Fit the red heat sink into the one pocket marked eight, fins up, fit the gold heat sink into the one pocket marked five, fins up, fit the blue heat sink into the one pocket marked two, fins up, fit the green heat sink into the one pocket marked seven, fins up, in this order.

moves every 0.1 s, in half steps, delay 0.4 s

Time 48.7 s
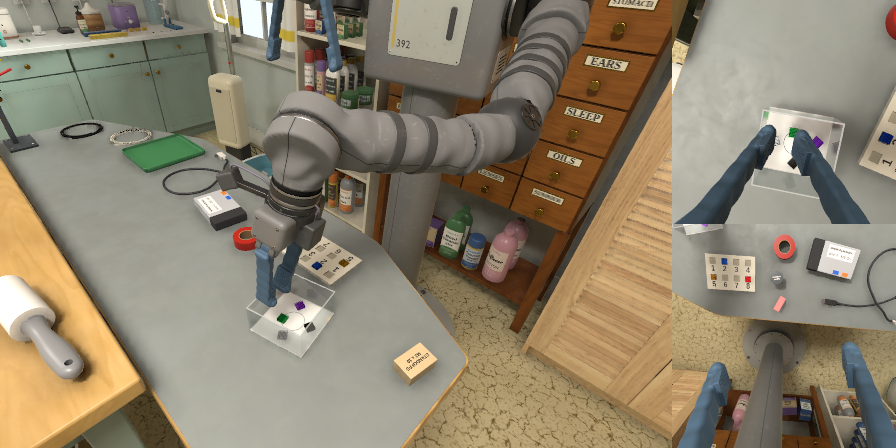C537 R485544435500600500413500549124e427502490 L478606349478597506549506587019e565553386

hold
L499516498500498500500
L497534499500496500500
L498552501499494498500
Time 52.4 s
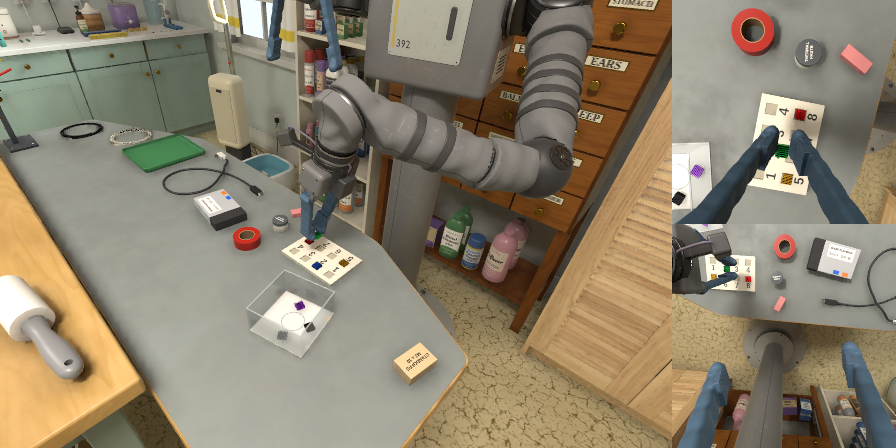C537 R485544435500600500413500549124e427502490 L492612394481597516566501575013e585573388

hold
L502502499500504500500
L502504499500508500500
L503506501500512500500
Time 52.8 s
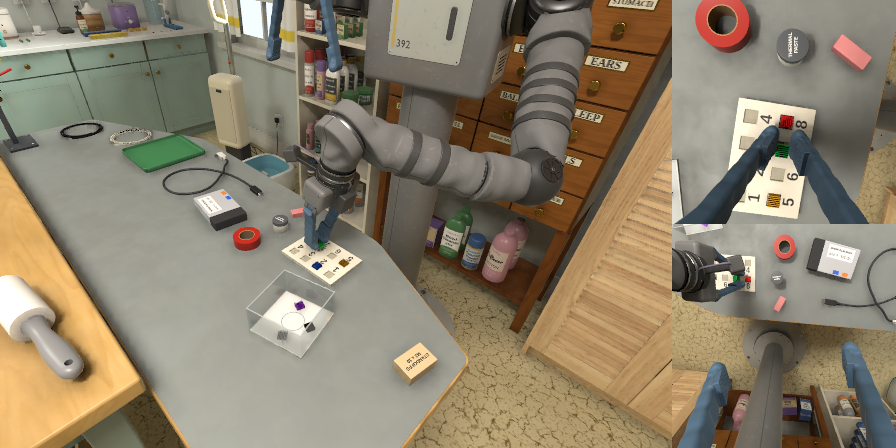C537 R485544435500600500413500549124e427502490 L493619396481597517567500574013e586576391

L501506502500512500500
L501506502
hold
hold
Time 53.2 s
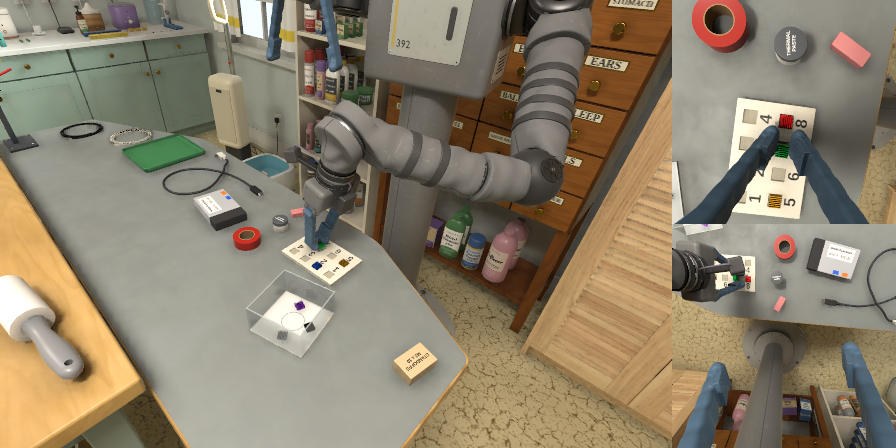C537 R485544434500600500413500549124e427502490 L493620396482597518570500571013e586576391

L500502500500500500510
L500502500500500500503
hold
hold
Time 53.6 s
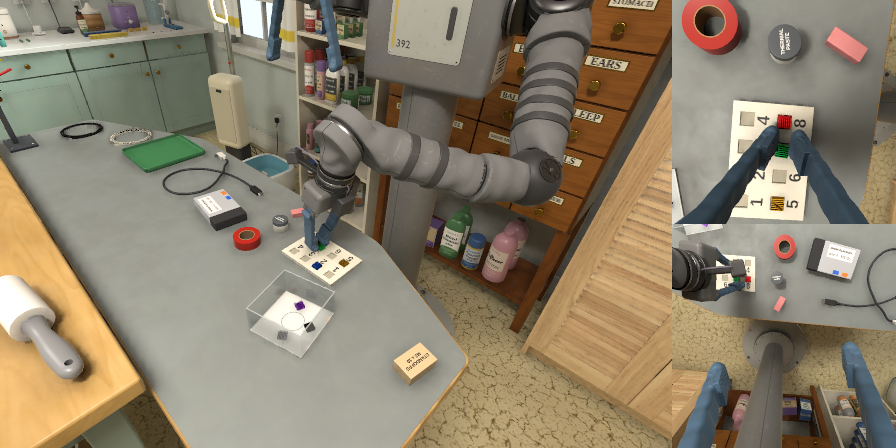C537 R485544434500600500413500549124e427502490 L493620396482597518573500569013e585577391

hold
hold
hold
hold
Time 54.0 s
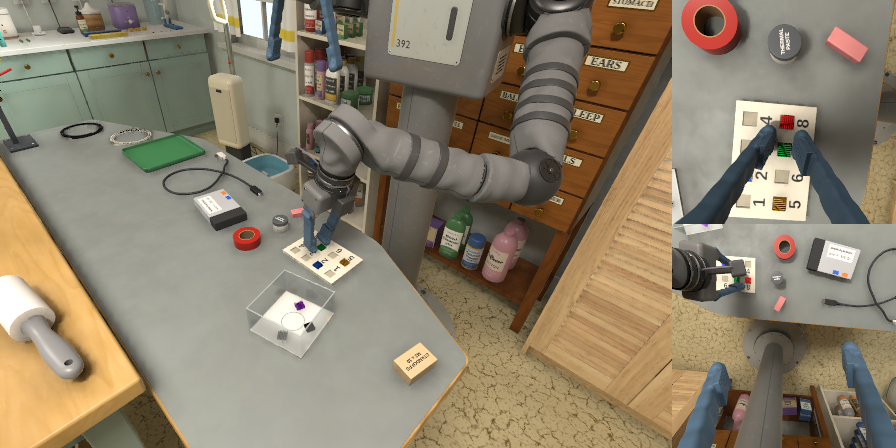C537 R485544435500600500413500549124e427502490 L493621396482597518573500569016e585577391

L500480500
L503458501500500500540
L511428504500500500540
L520410511500500500540
L531400517500502500540e517444458
L540404522502502499535e521444458
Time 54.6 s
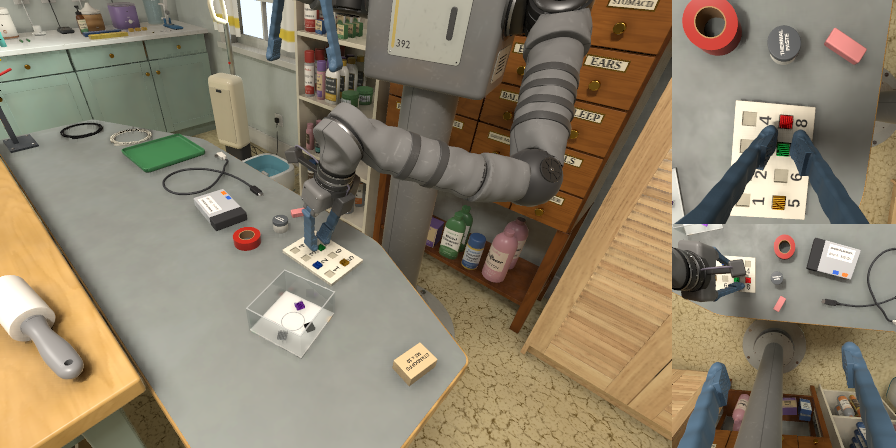C537 R485544434500600500413500549124e427502490 L493617396482597518573500569016e585575390

L537422521e520452465
L529444516
L517470508
L506486504
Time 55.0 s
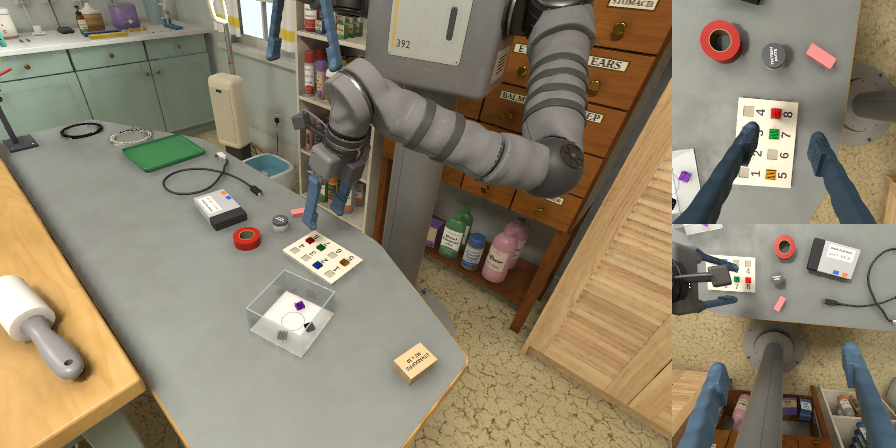C537 R485544435500600500413500549124e427502490 L498601399482597518573501569056e588566382

hold
L500500500
hold
hold
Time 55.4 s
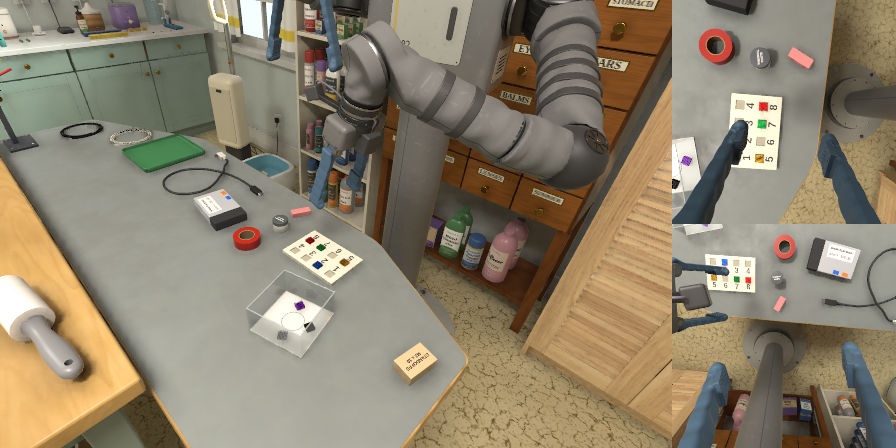C537 R485544435500600500413500549124e427502490 L502593401482597519573500568080e591561379

hold
hold
hold
hold
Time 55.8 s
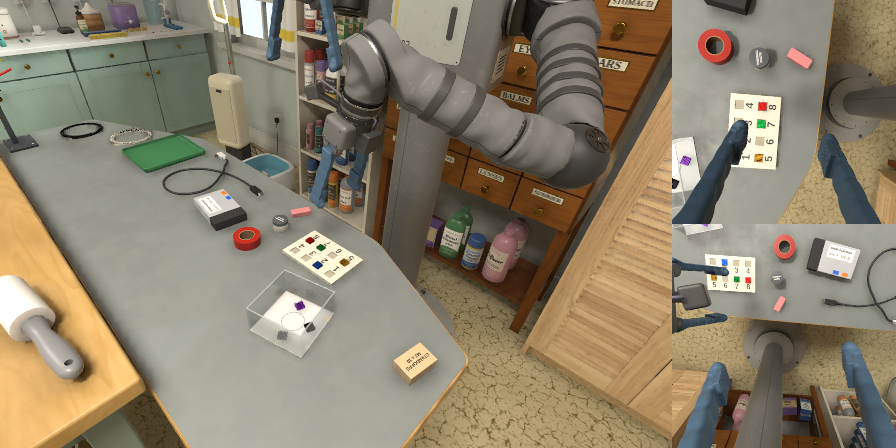C537 R485544434500600500413500549124e427502490 L502593401482597519573500568080e591561379

hold
hold
hold
hold
